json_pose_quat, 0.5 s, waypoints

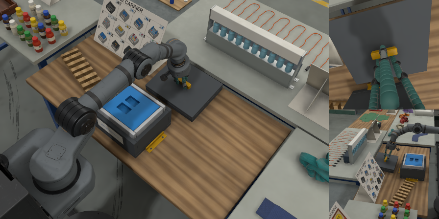R 800 55 87, 28 2 -96, 48 -87 12, 36. Base. Camera -89 -569 1345, 45 38 -81, 65 -76 2
{"arm": {"position": [0.800, 0.055, 0.087], "rotation": [0.024, 0.957, 0.255, 0.138], "gripper": 0.036}, "base": [0.000, 0.000, 0.000]}

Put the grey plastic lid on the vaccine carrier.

{"arm": {"position": [0.785, 0.056, 0.182], "rotation": [0.025, 0.956, 0.255, 0.141], "gripper": 0.022}}
